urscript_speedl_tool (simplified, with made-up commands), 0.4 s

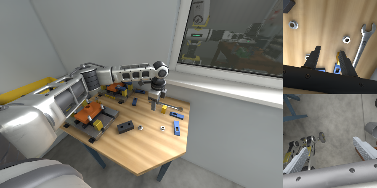R 477 251 -60, 0 100 0, 87 0 -50, 110. L 78 374 378, 0 100 0, 49 0 87, 45. Base. Camera 457, 0 61 79, 100 0 0

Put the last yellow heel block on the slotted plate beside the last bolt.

right: speedl(in_tool([0.000, 0.000, 0.000, 0.00, 0.00, 0.00]), a=5)
right: rq_move(0)
left: speedl(in_tool([-0.097, 0.113, 0.021, 0.02, 0.01, 0.03]), a=5)
left: rq_move(150)
set_base([0.000, 0.000, 0.000])
